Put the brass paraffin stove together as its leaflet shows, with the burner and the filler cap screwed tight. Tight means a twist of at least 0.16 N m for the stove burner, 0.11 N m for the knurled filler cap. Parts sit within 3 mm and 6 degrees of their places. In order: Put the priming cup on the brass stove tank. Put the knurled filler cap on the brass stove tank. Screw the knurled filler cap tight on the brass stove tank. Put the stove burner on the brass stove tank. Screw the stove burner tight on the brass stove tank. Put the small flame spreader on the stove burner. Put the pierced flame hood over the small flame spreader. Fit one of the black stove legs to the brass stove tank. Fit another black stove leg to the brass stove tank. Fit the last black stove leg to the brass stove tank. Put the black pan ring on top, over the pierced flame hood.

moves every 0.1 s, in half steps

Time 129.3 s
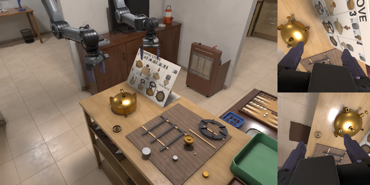C537 R440639473501600500538499592094e379594537 L515642530497600496600504508094e469592608

hold
B504501496
B514502487
B528503474
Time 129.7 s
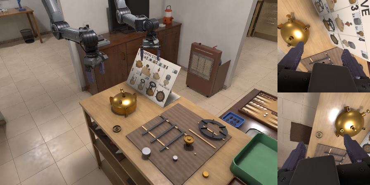C537 R439640469501600501541499591094e380594536 L515642525496600496600504505094e470592605

B541504462
B550505454
B556506448
B558506445
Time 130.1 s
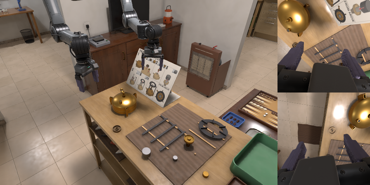C537 R433639450501600500552499586094e384594523 L516642496496600497600504493094e483592579

B558505446
B553505450
B545504457
B534504468
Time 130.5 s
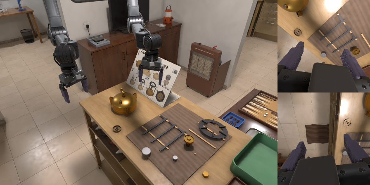C537 R422639426501600500565499576094e386594508 L512641457496600497597504476094e492592548

B522503480
B509501491
B507503492
B516509483
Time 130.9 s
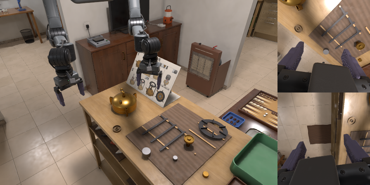C537 R419640422501600500568499573094e386594504 L510642450495600498596504472094e494592539

B529515470
B540520459
B548523452
B553525447
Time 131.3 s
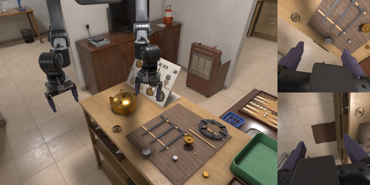C537 R414639409501600500577499563094e391594497 L507642425495600498591504460094e502592518

B554526446
B552525448
B546522453
B538518460
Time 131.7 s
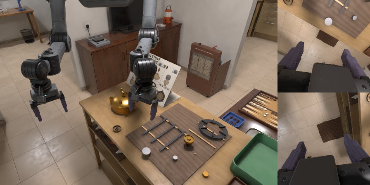C537 R405639395501600500586499550094e396594485 L500641395495600499584504446094e510592488

B528513471
B516508484
B506504493
B506507490
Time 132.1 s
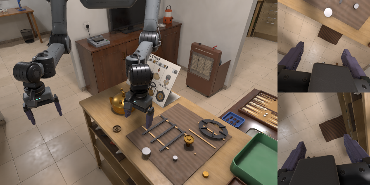C537 R402639391501600500589499546094e398594480 L496642387495600499581504442094e511592476

B515517479
B526527466
B534535455
B539539448
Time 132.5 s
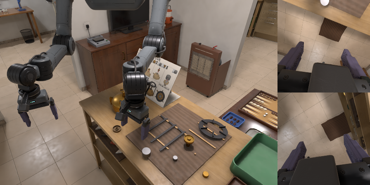C537 R399639386501600500593499536094e403594476 L492642371495600500574504433094e516592461

B541542445
B541542446
B539539449
B534534455
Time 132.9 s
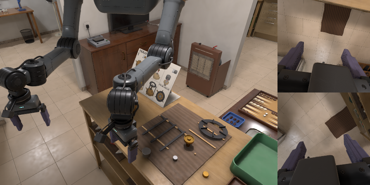C537 R393639379501600499598499520094e412594467 L483641349495600501562504422094e521592433

B527527464
B518519475
B508509488
hold
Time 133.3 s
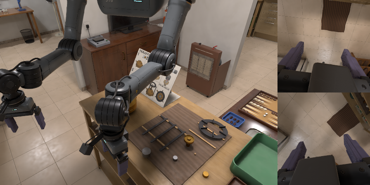C537 R390639377501600500599499513094e416594462 L478641341495600501557504418094e521592420

hold
hold
hold
hold
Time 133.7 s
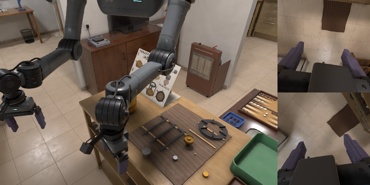C537 R390639377501600500599499514094e416594462 L478642342495600501557504418094e521592421

R509508511503480500476
R519520524506458502500
R528530535509440505500
R533534542510426504500
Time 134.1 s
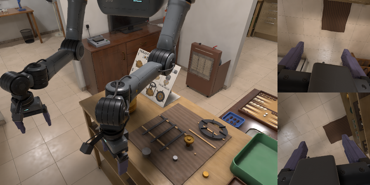C537 R395644383497600505588500548079e416596467 L478642342495600501557504418094e521592420

R536536544510420506500
R536538544509418508500
R534538543508418509500
R534536540505420510500
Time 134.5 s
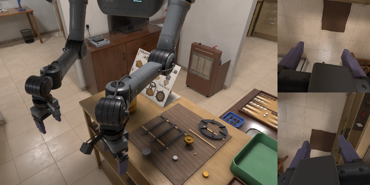C537 R403652393486599506541500591070e417601478 L478642342495600501557504418094e521592420

R534536540504420511500
R534536540502420510500
R534536537501422511500
R535536536498422511500
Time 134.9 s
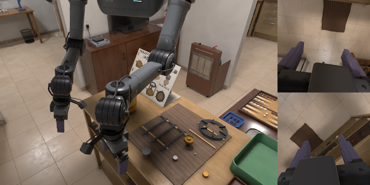C537 R411661402476597496480500598070e412603492 L478642342495600501557504418094e521592420

R535534533496422510500
R537534534495422509500
R538534533493422508500e426474537
R538534533492424506500e412464519
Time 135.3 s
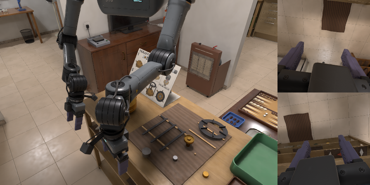C537 R419668409478595477427500568070e399599502 L478642342495600501557504418094e521592420

R536534531490424505500e410456507
R541534532490424505500e418454497
R541534532489426504500
R541534532489426501500
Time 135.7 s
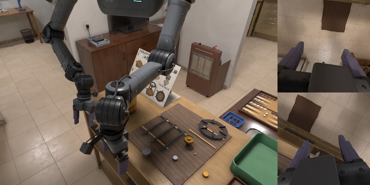C537 R428676417493592461401499516070e381589502 L478642342495600501557504418094e521592420

R541532535489426498500
R544530535489426498500
R542530534487426497500
R541532535488426495500
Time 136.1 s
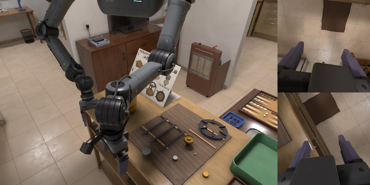C537 R438684426519588456409500459070e374584502 L478642342495600501557504418094e521592420

R541532538490428494500
R544532541492430493500e495494472
R547538546494430492500e502500464
R551544552494434492500e514510465
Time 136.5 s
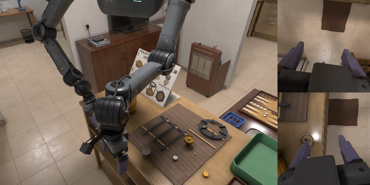C537 R448692436545584469443500418070e373583497 L478642342495600501557504418094e521592420

R552546556497446492500
R548544552498456493500
R535536539498470496500
R523526528500480497500
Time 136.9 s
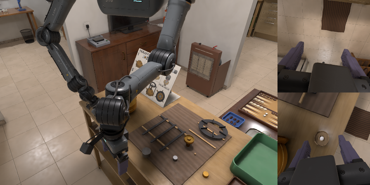C537 R458701446556581483470500404070e379587491 L478642342495600501557504418094e521592420

R513514516
R503502503500498500500
hold
hold
R500500500
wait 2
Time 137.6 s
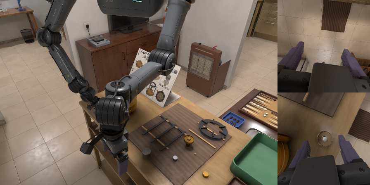C537 R458702447557581484473500404070e381588490 L478642342495600501557504418094e521592420

R510518498
R518538494
R525544493
R522544493499500502500
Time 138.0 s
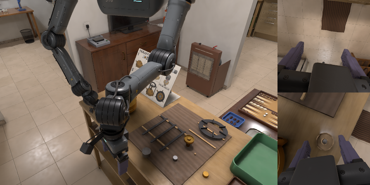C537 R462708446557581484473500404070e387592488 L478642342495600501557504418094e521592420

R520538496
R515528497
R508514497
R501504498
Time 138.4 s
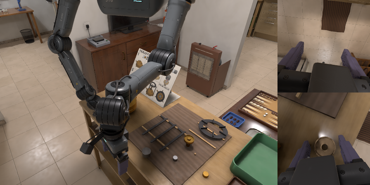C537 R465715446557581484473500404070e394596486 L478642342495600501557504418094e521592420

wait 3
R500500500500500500460
R500500500500500500460
R500500500500500500460
hold
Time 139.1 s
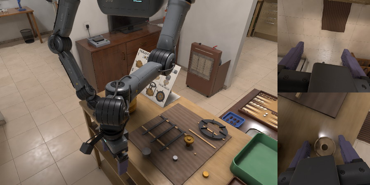C537 R465715446557581484473500404070e394596486 L478642342495600501557504418094e521592420

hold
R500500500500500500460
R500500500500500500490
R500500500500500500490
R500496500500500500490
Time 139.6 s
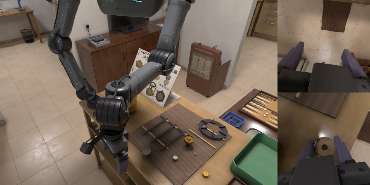C537 R465715446557581484473500404051e394596486 L478642342495600501557504418094e521592420

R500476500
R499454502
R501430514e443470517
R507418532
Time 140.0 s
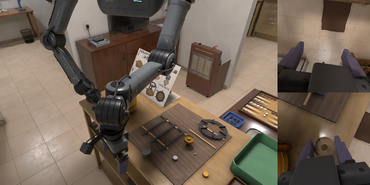C537 R465705447556581484473500404051e386591488 L478642342495600501557504418094e521592420

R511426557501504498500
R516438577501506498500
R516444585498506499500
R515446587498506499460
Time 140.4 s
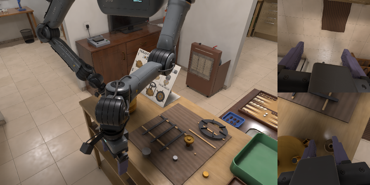C537 R468688464556581481469499405041e376585501 L478642342495600501557504418094e521592420

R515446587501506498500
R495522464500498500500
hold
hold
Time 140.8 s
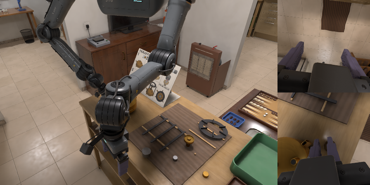C537 R468689461556581481469499405012e376586502 L478641341495600500557503418094e521592421

hold
hold
R495504493500490500540
R488512495500480500540
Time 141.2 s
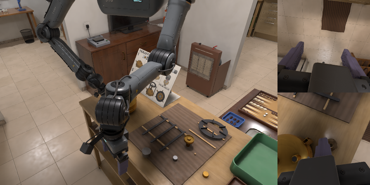C537 R467690462557581485474499403000e376585501 L478642342495600501557504418094e521592420

R483520496502474501540
R483528496503474500540
R482540493501482498540
R481552491500492500540e521514473
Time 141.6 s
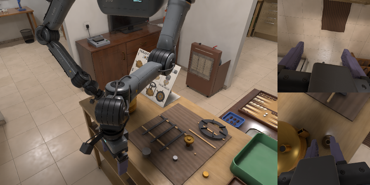C537 R463698461559581494490500401038e378586494 L478642342495600501557504418094e521592420

R484546494500498500540e520512480
R490530494
R496514499
hold
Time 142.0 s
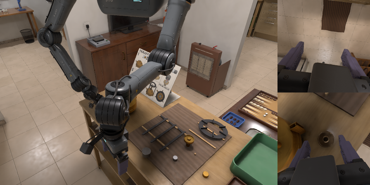C537 R461704460559581495490500400071e381588491 L478642342495600501557504418094e521592420

hold
hold
hold
R507516498499498502500
R515532495
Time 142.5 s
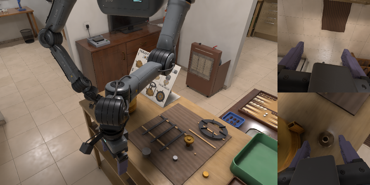C537 R462706460558581495491500400071e382589490 L478642342495600501557504418094e521592420

R522538493
R520536496
R515532497
R514524499
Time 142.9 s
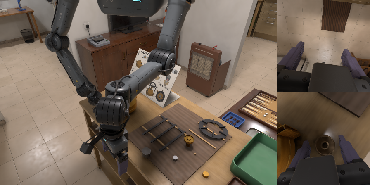C537 R466714459558581495491500400071e391594488 L478642342495600501557504418094e521592420

R508512499
R503504500
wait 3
R500500500500500500460
R500500500500500500460
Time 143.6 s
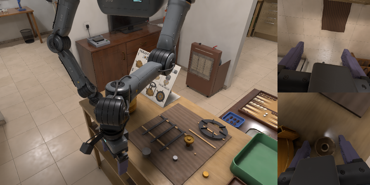C537 R467715459558581495491500400071e393595487 L478642342495600501557504418094e521592420

R500500500500500500460
hold
R500500500500500500460
R500500500500500500490
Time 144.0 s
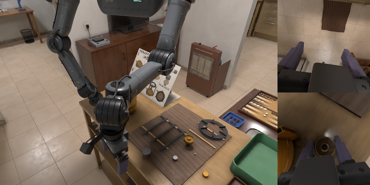C537 R467715459558581495491500400051e393595487 L478642342495600501557504418094e521592420

R500488500500500500490
R500468500500500500490
R497446503
R501424508500502500500
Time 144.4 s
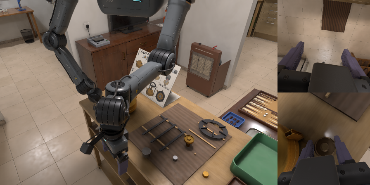C537 R467706459558581494491500400051e387592489 L478642342495600501557504418094e521592420

R503416524500506500500
R508420546500510500500e446466544
R510426562501514498500
R512430566501514498500
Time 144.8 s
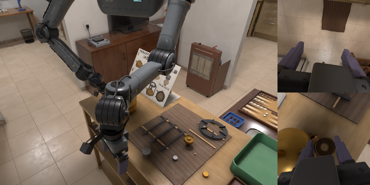C537 R468690468557582491484500401051e375585499 L478642342495600501557504418094e521592420

R512434566500516497500
R512436569498518499500
R511442573500518500500
R511448573501520498500
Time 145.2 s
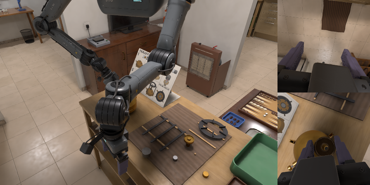C537 R471674485556581482469500405051e369578513 L478642342495600501557504418094e521591420

R511474567498518499500
R509512560498512499500
R508532546500506500500
R506530529
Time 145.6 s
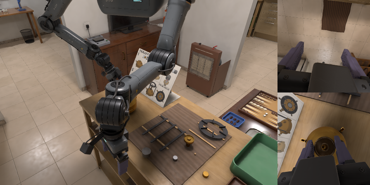C537 R473676497554581478462500408051e371578523 L478642342495600501557504418094e521592420

R503520518500502500500
hold
R500502503
hold
hold
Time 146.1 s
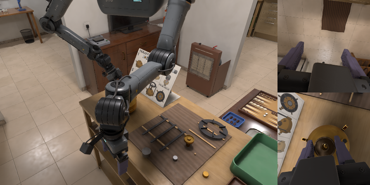C537 R473678499554581477461500408051e373579524 L478642342495600501557504418094e521592420

hold
R500500497
R501504496
R501508496
R503508497e502506489
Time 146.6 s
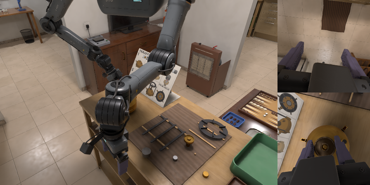C537 R473679498554581477461500408051e373579523 L478642342495600501557504418094e521592420

R501508498
R500510500
R500510500
R500508500
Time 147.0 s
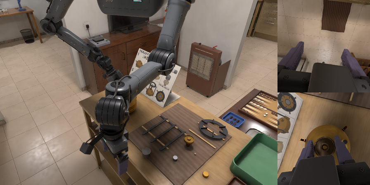C537 R473682498554581477461500408051e374581522 L478642342495600501557504418094e521592420

R500508500
R499510502
R500510500
R500508500
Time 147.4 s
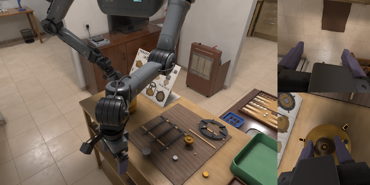C537 R473684498554581477461500408051e375582522 L478642342495600501557504418094e521592420

R500508500
R500510500
R500510500
R500508500
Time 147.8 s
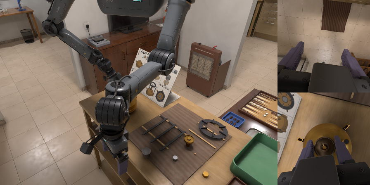C537 R473686498554581477461500408051e376583521 L478642342495600501557504418094e521592420

R499510502
R500510500
R500508500
R500508500
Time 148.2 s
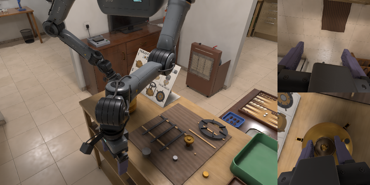C537 R473688498554581477461500408051e377583521 L478642342495600501557504418094e521592420

R500508500
hold
hold
R500500500 L500498500
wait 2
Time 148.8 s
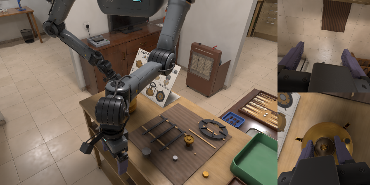C537 R473688498554581477461500408051e377584521 L478641342495600501557504418094e521592420

hold
R500500500500500500519 L500500500500500500460
L500500500500500500460
L500500500500500500460
L500500500500500500460
L500500500500500500471
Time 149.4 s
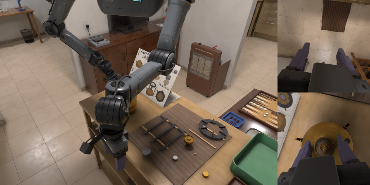C537 R473688498554581477461500408069e377584521 L478641342495600501557504418060e521592420

hold
hold
hold
R499492502 L507504501
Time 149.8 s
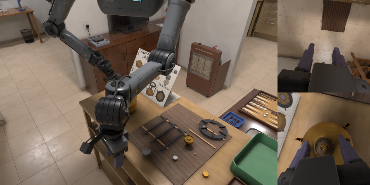C537 R473688498554581477461500408070e377584521 L478641342495600501557504418045e521592420

R492472503 L525514508
R476450506500504500500 L545528515
R456432505500514500500 L564542521501498498500
R439424497498528499500 L578548523500496497500
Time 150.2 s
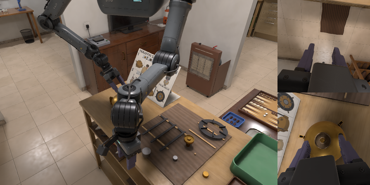C537 R468678499553581475456500410070e370576525 L487647345495600501558504418045e526595425

R426428491498540499500 L584550525
R415432488498548499500 L586552526
R411436484497552500500 L584550525498498499500
R407438483497554500500 L584550525500496497500
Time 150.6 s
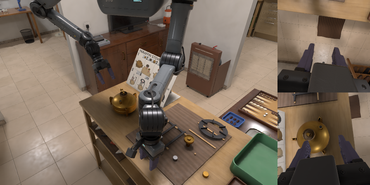C537 R447661496539581455425500434070e362560533 L508660351496600500559502420045e534601435

R402444484498556499500 L584552525
R398452483496558499500 L583550524
R394458485497562500500 L583550527498498499500
R391466488497562500500 L584550525500496497500
